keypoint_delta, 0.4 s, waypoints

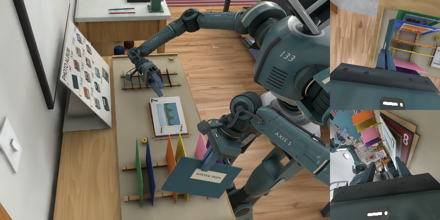R 23 798 943, 56 27 -78, -6 95 29, 56. L 143 649 457, -35 92 -18, -16 14 98, 3. Base. Camera 884, 4 70 72, 100 -5 0

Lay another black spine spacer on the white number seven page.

R501455526517578539504502520 L500500500501499496500500505 B500500500
